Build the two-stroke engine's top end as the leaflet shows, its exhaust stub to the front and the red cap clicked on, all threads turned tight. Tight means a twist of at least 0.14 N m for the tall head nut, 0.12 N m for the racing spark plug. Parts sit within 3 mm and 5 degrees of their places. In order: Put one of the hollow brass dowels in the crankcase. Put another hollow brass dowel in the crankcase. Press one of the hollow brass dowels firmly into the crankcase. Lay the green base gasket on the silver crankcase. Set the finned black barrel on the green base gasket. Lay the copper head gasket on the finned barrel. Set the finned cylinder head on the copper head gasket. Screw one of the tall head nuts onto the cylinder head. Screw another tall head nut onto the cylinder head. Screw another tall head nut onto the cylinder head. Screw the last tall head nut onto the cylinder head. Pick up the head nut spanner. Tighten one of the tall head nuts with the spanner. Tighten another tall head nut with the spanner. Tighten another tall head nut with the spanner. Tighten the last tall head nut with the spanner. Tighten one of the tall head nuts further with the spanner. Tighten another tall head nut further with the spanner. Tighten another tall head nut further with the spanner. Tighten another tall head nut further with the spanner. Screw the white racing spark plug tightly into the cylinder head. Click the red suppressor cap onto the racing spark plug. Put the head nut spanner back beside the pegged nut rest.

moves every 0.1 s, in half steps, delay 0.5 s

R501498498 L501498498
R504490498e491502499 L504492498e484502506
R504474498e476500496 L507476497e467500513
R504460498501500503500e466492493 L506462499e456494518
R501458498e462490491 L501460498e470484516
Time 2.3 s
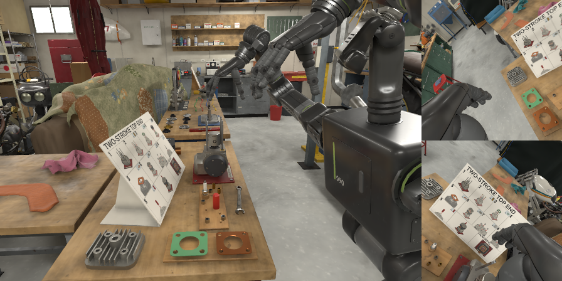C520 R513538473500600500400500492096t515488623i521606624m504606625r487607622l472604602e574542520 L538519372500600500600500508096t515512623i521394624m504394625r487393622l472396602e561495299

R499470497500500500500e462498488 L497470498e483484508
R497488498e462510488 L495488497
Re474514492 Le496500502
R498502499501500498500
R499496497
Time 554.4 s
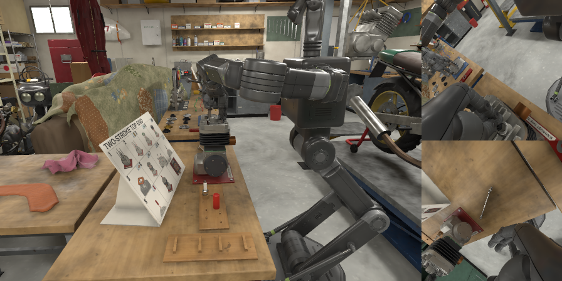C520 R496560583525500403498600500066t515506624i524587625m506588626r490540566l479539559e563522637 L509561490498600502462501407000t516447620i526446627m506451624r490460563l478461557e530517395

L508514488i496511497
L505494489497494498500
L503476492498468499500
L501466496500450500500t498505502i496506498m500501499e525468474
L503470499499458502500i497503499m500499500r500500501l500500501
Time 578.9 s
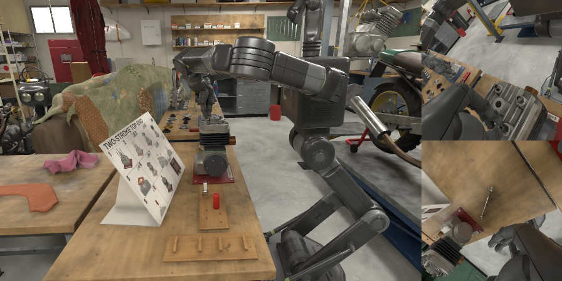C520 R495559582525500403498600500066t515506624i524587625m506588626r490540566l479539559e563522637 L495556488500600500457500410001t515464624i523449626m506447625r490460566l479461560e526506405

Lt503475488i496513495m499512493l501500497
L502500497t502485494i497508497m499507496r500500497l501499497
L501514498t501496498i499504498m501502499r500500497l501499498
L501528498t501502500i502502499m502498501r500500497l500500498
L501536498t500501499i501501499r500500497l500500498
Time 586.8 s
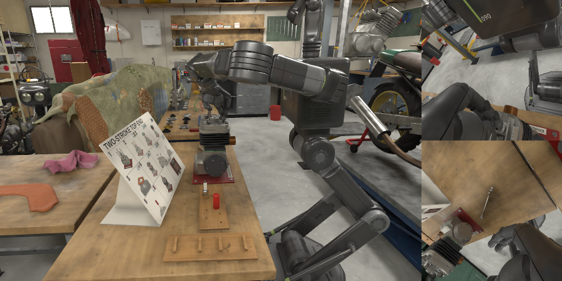C520 R495560582525500403498600500066t515506624i524587625m506588626r490540566l479539559e563523637 L510561488499600501429500429000t515448620i523454624m506451622r490457556l478458551e525508405

Lt507463471i494519488m498520488r500499498l500499499
Lt505469477i495516491m498516491l500499498
Lt503475483i497512494m498513494r500499498
R497500501 L499534504497526498500t501482489i499509497m498509497r500499498l500499498
L499536504497570498500t505467476i496518491m497518491r500499500l501500500e459522559
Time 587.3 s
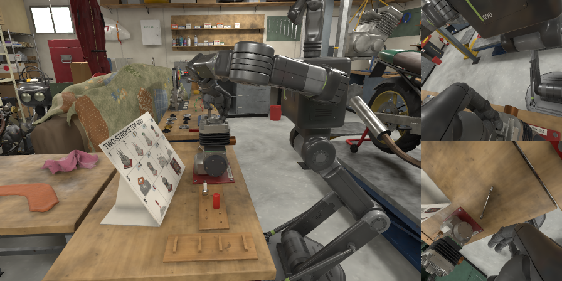C520 R496559582525500403498600500066t515506624i524587625m506588626r490540566l479539559e562523637 L510561488499600501430500428000t515448620i523455623m505451622r490457556l478458551e525508405

L497536505497610498500t509459465i493523485m498522486r500500501l501500502e446520594
L504530508498630496500t508464469i492519487m499515489l501501502e444518610
L510528510497634498500t508467472i494521486m498510493e454516606
L515528506497634501500e466502603
L514526500497608501500t508469474r500501500l500500501e482484580
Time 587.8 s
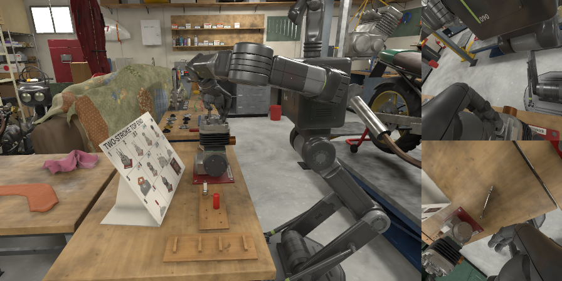C520 R496559582525500403498600500066t515506624i524587625m506588626r490540566l479539559e562523637 L510561488498600501424499435000t515447619i525455624m503455620r490456554l477457548e524508406

L514526497497562501500t508469475i494519487m499509494
Li493520487
Lt509468474m499510493r499500500
L513528495i494519488
Lt509468473
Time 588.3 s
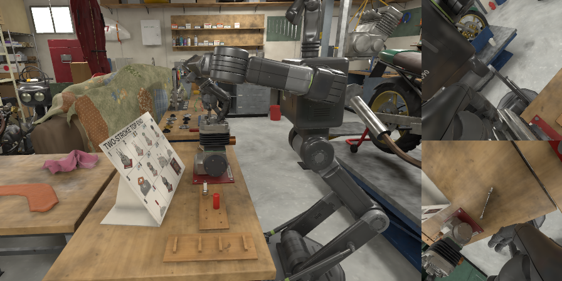C520 R495560583525500403498600499066t515506624i524587625m506588626r490540566l479539559e563523637 L508562489500600501405499530000t515441616i522457622m505462616r490456555l478458550e514509427

L513524495t508470476i494518489m499509494
L515508493t507475482i495515491m499506496
L513488495500498500500t506479485i495514492m500505497
L513476499500478500500t504488493i498506495m500498500r500501502l500501501e505488493
L510468507500452500500t501509504i501493500m500486505r500501503l501501503e509482484
L503476517500418500500t499526509i503484501m500478506r500502508l501502507e512482472
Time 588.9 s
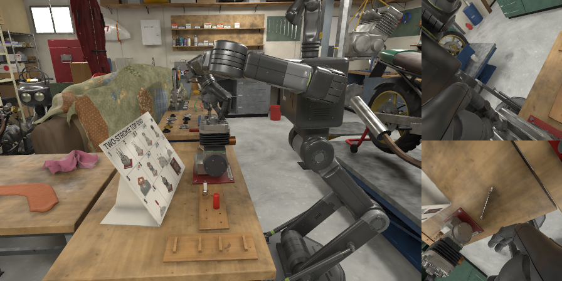C520 R495560582525500403498600500066t515506624i524587625m506588626r490540566l479539559e563523637 L508562490500600500411500545000t515441616i522457622m505462617r489457556l478458551e514506433

L499490523500394500500t497529509i501483502m499480506r500501505l501501504e517492451
L496496527500380500500i502486503e522494435
L499498526500376500500m499484507r500500502l500500502e530488428
L500496524502376501500t496528509i503488504e537478428
L502498526502376501500i503488504r500500502e546466430
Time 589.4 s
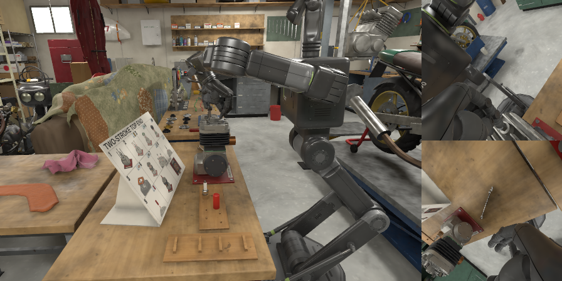C520 R496559582525500403498600500066t515506624i524587625m506588626r490540566l479539559e563523637 L510558490500600500404500527000t516441617i524453622m505456618r490458558l478459553e515504431

L501496527502376501500t495528508i504488505r500500502l501500501e552452439
L501496527502376501500t495528508i504487505e557434456
L501496527502378501500t495528508l501501501e562408484
L501496527502382501500i501496501m501494502r500501501e571372527
L502496526502390501500t500504501i499500501m501499501e584342579
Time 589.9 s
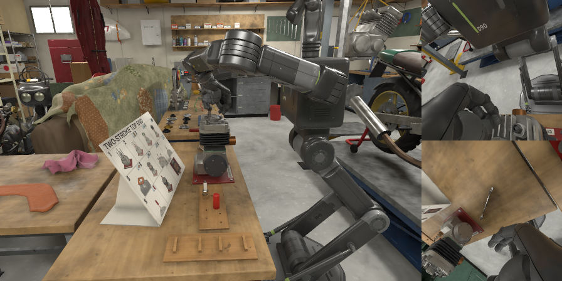C520 R495560582525500403498600500066t515506624i524587625m506588626r490540566l479539559e563523637 L509557497500600499423499436000t516441616i524449621m505452617r490459564l478460558e520501417

L503496521502402501500t501500500i498501500e599334628
L500496510501434503500t502499500m501501501e581382611
Lm501501500e545444562
L499498494502492501500t502499500i499500500
hold
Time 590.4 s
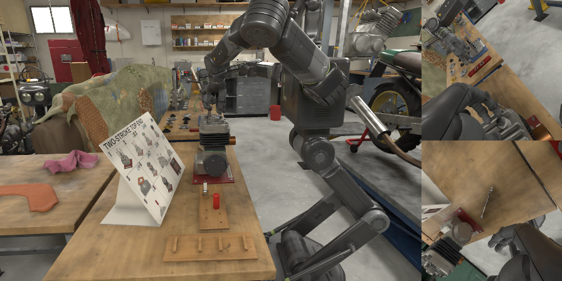C520 R495560582525500403498600500066t515506624i524587625m506588626r490540566l479539559e563523637 L509557504501600499511499401018t511469624i528437626m504437624r490460566l479461560e533483411

Li499501500
hold
Lt501499500i499501500m501501500
hold
L502500501
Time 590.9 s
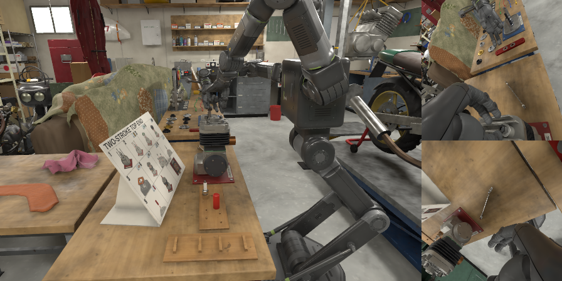C520 R496560582525500403498600500066t515506624i524587625m506588626r490540566l479539559e563523637 L509557506500600500547500412016t514469624i525438626m506438625r490460566l479461560e548461429

L502500501
hold
hold
hold
L501500498t500496500i500506500m500505500
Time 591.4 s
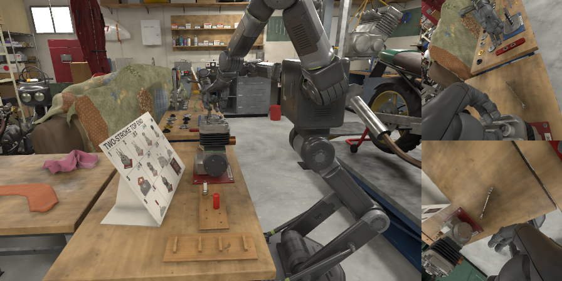C520 R496560582525500403498600500066t515506624i524587625m506588626r490540566l479539559e562523637 L509557506500600500547500412014t515468624i524439626m507439625r490460566l479461560e548461429

L501504498
L501506498t500496500i500506499m500505500
L502506497t500496500i500506499m500505500e493504500
L502504497t500496500i500505500m500505500
L502504497t500496500m500505500
L501504498t500496500
